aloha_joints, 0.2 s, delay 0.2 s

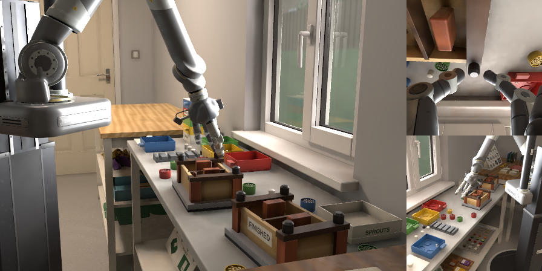R joints -47 28 4 127 -34 7 -52, 396 388 888, 24 24 -94, -67 75 2, 32, tips 0 -29 175, 30 123 158, 0 27 178, -30 124 158. Torso joints 779. Base. Camera 957 -800 1176, -45 87 -18, 89 46 0
[-0.819, 0.490, 0.063, 2.214, -0.602, 0.126, -0.902, 0.21, 0.000, -0.029, 0.175, 0.030, 0.123, 0.158, 0.000, 0.027, 0.178, -0.030, 0.124, 0.158, 0.779, 0.000, 0.000, 0.000]

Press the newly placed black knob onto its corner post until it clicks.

[-0.678, 0.517, 0.219, 2.143, -0.593, 0.301, -1.033, 0.21, 0.000, -0.029, 0.176, 0.030, 0.126, 0.155, 0.000, 0.026, 0.178, -0.030, 0.127, 0.155, 0.779, 0.000, 0.000, 0.000]
